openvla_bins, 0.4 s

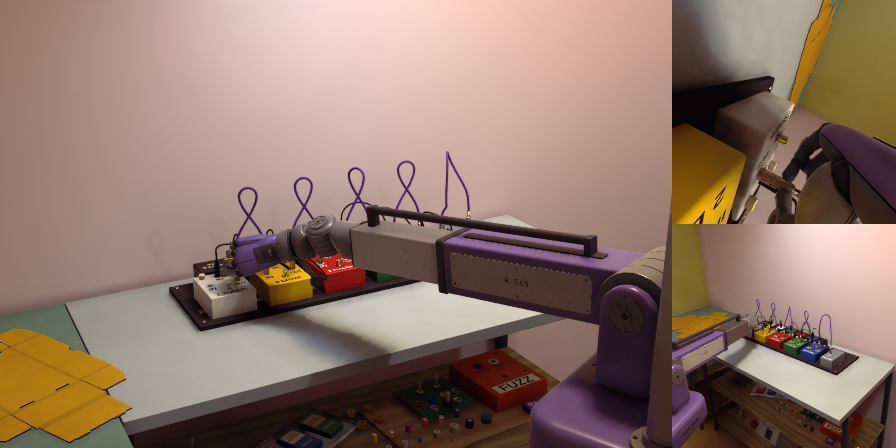R -212 87 1857, -54 10 84, -79 27 -55, 0, tips 16 36 104, 19 59 104, 7 32 70, -8 28 65, -18 31 57. Base. Camera 797, -2 -94 -34

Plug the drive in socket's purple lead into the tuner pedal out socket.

133 124 119 128 128 128 36 129 120 129 127 136 129 127 129 135 127 130 135 128 128 134 128 128 128
